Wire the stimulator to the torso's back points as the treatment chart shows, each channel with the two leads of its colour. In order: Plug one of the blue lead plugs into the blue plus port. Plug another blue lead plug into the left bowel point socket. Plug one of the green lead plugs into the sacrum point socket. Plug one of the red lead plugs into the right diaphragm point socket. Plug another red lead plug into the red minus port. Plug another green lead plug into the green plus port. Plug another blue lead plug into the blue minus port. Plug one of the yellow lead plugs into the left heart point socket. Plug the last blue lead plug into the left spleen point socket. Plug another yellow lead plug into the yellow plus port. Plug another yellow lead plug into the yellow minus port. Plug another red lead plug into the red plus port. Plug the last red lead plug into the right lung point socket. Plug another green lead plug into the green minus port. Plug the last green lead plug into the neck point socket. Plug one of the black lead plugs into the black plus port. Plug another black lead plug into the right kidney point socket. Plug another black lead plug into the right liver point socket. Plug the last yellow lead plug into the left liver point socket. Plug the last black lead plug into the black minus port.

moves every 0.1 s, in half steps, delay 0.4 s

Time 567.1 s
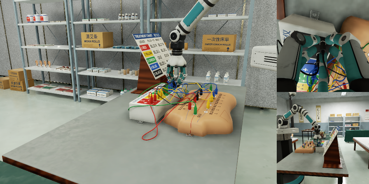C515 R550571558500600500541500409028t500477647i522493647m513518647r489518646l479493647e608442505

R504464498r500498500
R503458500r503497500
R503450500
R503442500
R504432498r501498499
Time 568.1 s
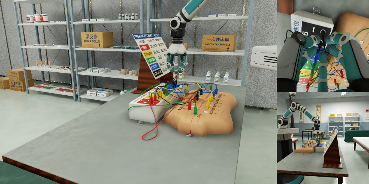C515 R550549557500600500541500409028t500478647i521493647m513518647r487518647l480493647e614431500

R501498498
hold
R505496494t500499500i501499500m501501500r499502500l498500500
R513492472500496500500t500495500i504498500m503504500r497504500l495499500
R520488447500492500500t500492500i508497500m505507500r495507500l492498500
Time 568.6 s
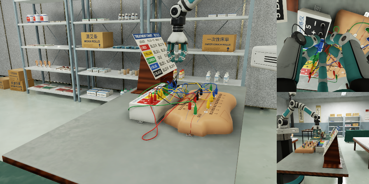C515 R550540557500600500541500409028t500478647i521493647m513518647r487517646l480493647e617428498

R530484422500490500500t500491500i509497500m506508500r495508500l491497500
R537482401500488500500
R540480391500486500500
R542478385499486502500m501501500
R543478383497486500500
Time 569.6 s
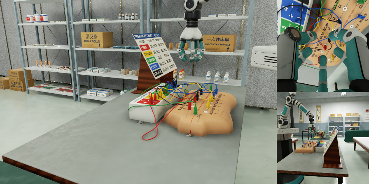C515 R564533516500600501557501418049t500468647i531490647m519526646r481526646l469490647e634408473

R523488436497490500500
R517490457
R509494479498498499500
R503498493
hold
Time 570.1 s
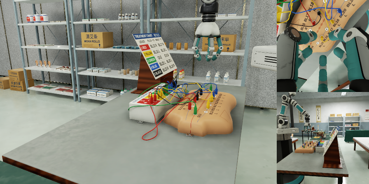C515 R573528492500600501566501424049t500468647i531490647m519526646r481526646l469490647e648402461

hold
hold
hold
hold
R502500501
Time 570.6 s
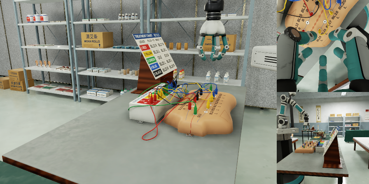C515 R574528487500600500567500426049t500468647i531490647m519526646r481526646l469490647e649402460

hold
hold
hold
hold
hold
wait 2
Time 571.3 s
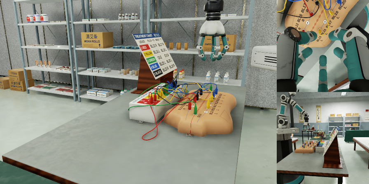C515 R574528488500600500567500426049t500468647i531490647m519526646r481526646l469490647e649402460

hold
hold
hold
hold
hold
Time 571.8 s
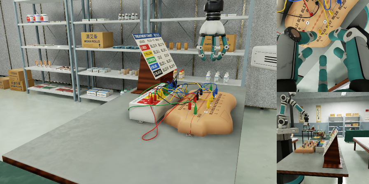C515 R574528488500600500567500426049t500468647i531490647m519526646r481526646l469490647e649402460

done
